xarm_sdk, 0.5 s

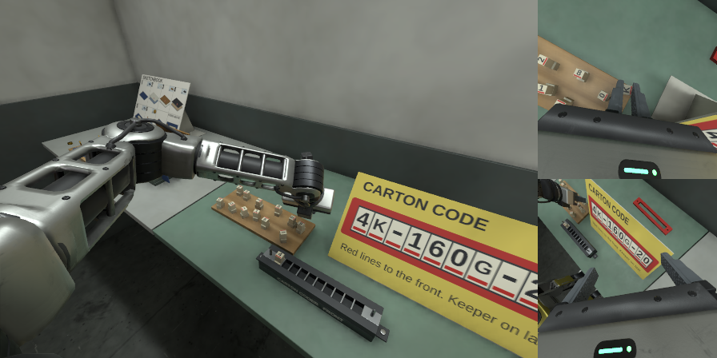R 447 -291 314, 40 48 -79, 77 -64 0, 110. L 573 167 73, 56 10 -82, 17 -99 0, 14. Base. Head 29 34. Camera 118 42 475, 73 40 -56, 48 -88 0
right.set_servo_cartesian([447.5, -291.5, 314.3, -180.0, -38.2, 50.2])
right.set_gripper_position(850)
left.set_servo_cartesian([572.9, 167.1, 73.3, 179.9, -35.0, 9.9])
left.set_gripper_position(110)
base.move(0.0, 0.0, 0.0)
head.move(28.6, 33.7)

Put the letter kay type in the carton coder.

right.set_servo_cartesian([447.2, -291.4, 314.0, -180.0, -38.2, 50.3])
left.set_servo_cartesian([511.5, 165.3, 106.2, 179.9, -34.8, -31.0])
left.set_gripper_position(79)
base.move(-0.1, 0.0, 0.0)
